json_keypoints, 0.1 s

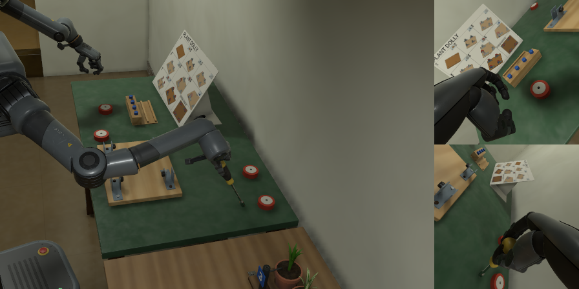R 635 -465 985, 33 -6 -94, 47 88 11, 35, tips 18 31 125, 26 70 126, 6 96 121, -14 43 56. L 495 373 946, 1 1 -100, -86 50 0, 8, tips 17 -29 107, 25 -64 109, 6 -44 75, -13 -40 67. Base. Camera -148 -1535 2022, 47 67 -58, 85 -52 9
{"right": {"points": [595.2, -457.7, 1098.1, 622.0, -489.1, 982.1, 648.0, -440.6, 988.1], "thumb": [18.3, 31.1, 124.9], "index": [25.6, 70.0, 126.3], "middle": [5.6, 95.7, 120.9], "ring": [-13.6, 43.3, 56.1]}, "left": {"points": [494.2, 372.0, 1065.6, 483.0, 380.0, 945.6, 507.2, 365.8, 945.7], "thumb": [16.8, -29.0, 107.4], "index": [25.5, -63.5, 109.3], "middle": [5.6, -43.7, 74.9], "ring": [-13.1, -40.2, 66.8]}, "base": [0.0, 0.0, 0.000]}

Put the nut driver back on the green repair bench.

{"right": {"points": [561.9, -447.0, 1069.3, 592.3, -471.9, 954.1, 611.4, -436.9, 958.6], "thumb": [24.4, 62.2, 112.5], "index": [23.4, 42.0, 116.6], "middle": [5.6, 95.8, 120.9], "ring": [-13.5, 43.3, 56.0]}, "left": {"points": [494.3, 372.2, 1065.4, 483.0, 380.2, 945.4, 507.4, 366.0, 945.5], "thumb": [16.8, -29.1, 107.4], "index": [25.7, -63.5, 109.3], "middle": [5.6, -44.0, 74.8], "ring": [-13.1, -40.2, 66.9]}}
